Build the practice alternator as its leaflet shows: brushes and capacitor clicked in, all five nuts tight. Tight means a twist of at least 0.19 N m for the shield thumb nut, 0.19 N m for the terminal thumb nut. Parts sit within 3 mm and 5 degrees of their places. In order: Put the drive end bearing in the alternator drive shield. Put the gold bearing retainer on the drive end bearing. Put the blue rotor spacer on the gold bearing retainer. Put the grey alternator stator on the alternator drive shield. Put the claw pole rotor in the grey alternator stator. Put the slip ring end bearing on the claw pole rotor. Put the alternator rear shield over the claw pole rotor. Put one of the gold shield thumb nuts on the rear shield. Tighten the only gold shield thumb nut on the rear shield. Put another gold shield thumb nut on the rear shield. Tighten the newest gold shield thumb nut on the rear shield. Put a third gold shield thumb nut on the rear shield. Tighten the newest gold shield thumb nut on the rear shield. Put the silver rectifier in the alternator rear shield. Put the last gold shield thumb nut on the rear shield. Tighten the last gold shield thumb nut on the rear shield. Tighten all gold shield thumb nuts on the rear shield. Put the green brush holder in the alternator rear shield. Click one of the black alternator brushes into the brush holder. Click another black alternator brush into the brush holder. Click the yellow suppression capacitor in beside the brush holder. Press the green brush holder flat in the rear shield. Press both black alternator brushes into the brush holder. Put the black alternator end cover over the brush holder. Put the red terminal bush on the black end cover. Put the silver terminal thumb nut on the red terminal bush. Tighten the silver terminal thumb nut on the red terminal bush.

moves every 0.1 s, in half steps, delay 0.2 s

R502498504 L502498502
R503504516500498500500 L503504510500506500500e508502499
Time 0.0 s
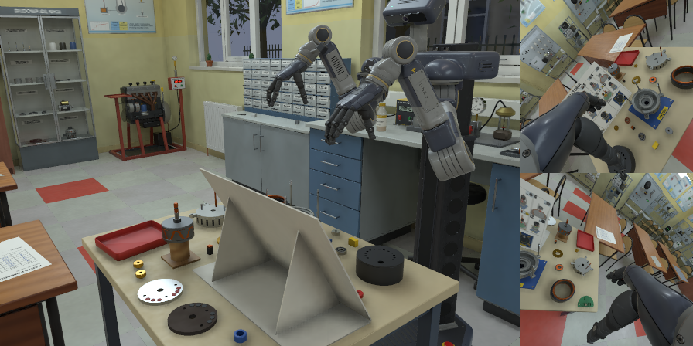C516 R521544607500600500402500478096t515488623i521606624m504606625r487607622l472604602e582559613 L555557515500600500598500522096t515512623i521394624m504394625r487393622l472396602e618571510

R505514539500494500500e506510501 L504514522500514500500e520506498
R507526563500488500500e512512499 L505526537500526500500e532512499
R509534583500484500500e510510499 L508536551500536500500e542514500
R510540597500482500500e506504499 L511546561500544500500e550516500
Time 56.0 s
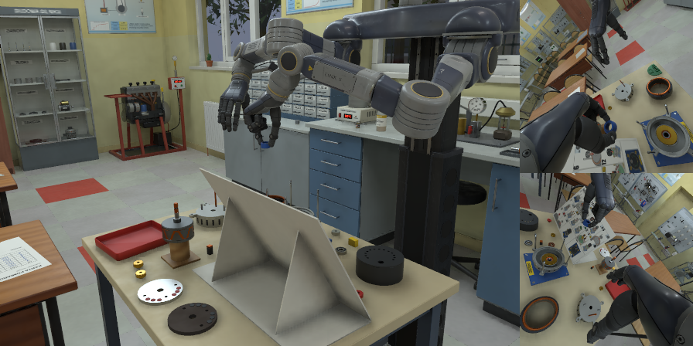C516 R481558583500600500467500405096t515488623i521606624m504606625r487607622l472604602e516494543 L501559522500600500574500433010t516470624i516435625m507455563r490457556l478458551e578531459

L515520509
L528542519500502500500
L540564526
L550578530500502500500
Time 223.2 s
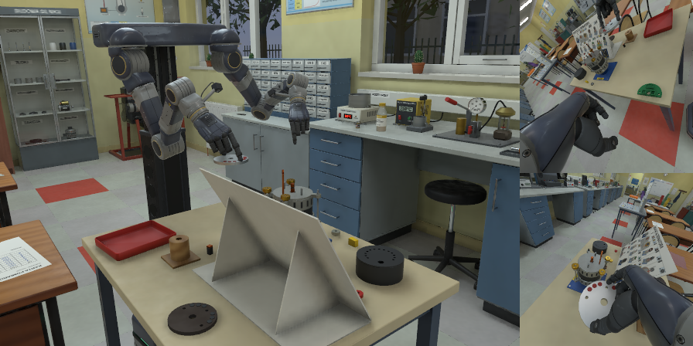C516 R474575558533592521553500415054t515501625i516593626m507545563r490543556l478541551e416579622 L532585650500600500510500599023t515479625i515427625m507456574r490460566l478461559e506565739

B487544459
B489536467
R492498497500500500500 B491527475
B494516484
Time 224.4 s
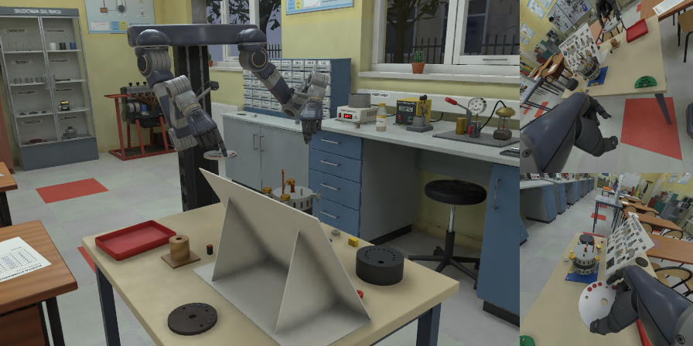C516 R466575573537592512531500405054t515501625i516593626m507545563r490543556l478541551e426579649 L544585648500600500534500594023t515479625i515427625m507456574r490460566l478461559e541565740

B504550444
B505554439
B505558434
B506561431
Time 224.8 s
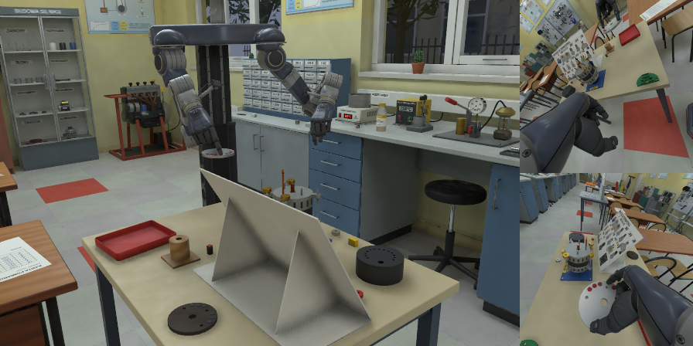C516 R463575578539592506514500401054t515501625i516593626m507545563r490543556l478541551e436579659 L553585639500600500549500587023t515479625i515427625m507456574r490460566l478461559e565565730

B506563429
B506564428
B506564428
B506564429
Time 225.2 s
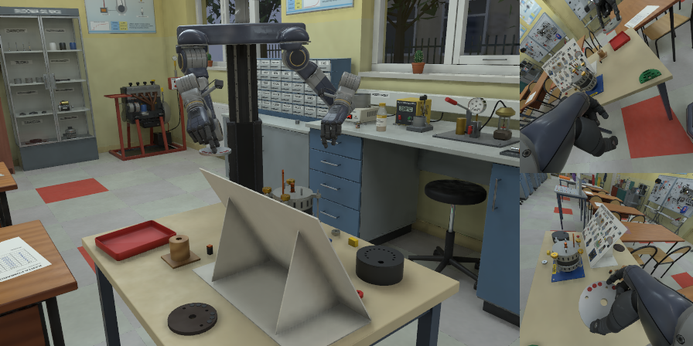C516 R461575584539592497493500400054t515501625i516593626m507545563r490543556l478541551e451579669 L561585625500600500567500575023t515479625i515427625m507456574r490460566l478461559e593565711

B506562430
B506560433
B505556437
B504552441
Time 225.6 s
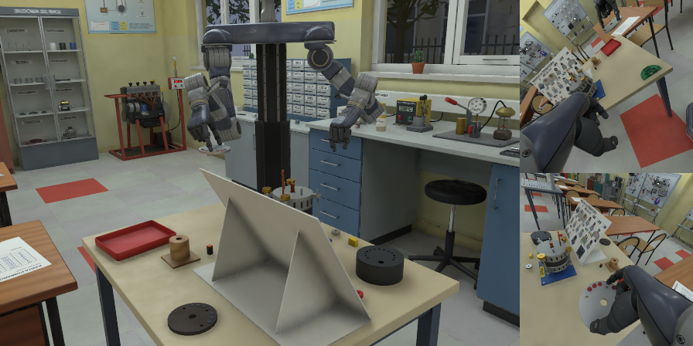C516 R460575590537592490474500403054t515501625i516593626m507545563r490543556l478541551e464579675 L566585611500600500579500561023t515479625i515427625m507456574r490460566l478461559e611565693

B504547446
B503542453
B502536460
B502529467
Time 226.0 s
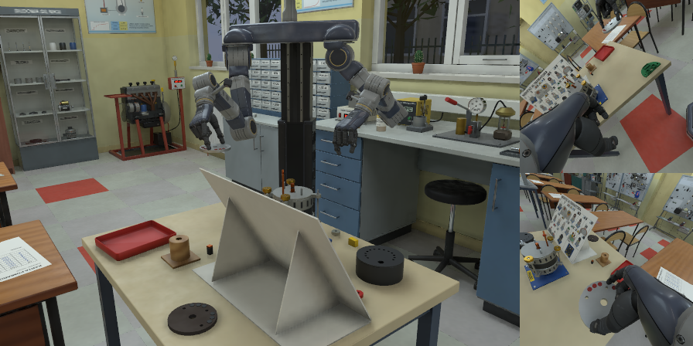C516 R460575596535592483456500410054t515501625i516593626m507545563r490543556l478541551e482579679 L568585597500600500589500545023t515479625i515427625m507456574r490460566l478461559e629565666

B501522475
B500515483
B500508491
B502504496
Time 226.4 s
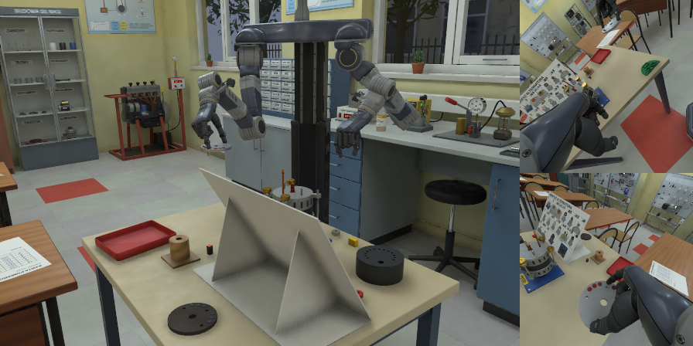C516 R460575599533592480449500414054t515501625i516593626m507545563r490543556l478541551e489579680 L568585591500600500593500537023t515479625i515427625m507456574r490460566l478461559e635565654

B504508494
B508516488
B513524482
B517531476
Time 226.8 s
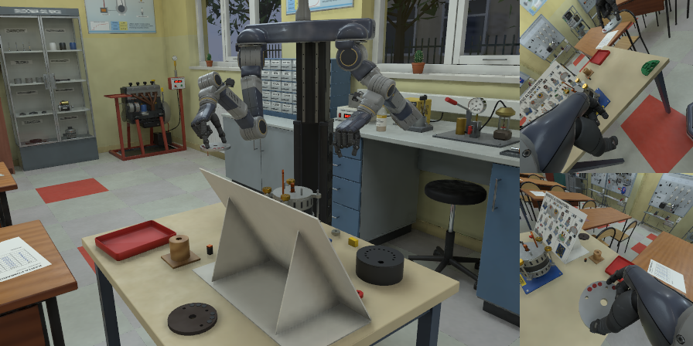C516 R459575599533592480448500415054t515501625i516593626m507545563r490543556l478541551e491579679 L567585589500600500593500536023t515479625i515427625m507456574r490460566l478461559e635565652

B521538471
B524544466
B527549462
B530553458
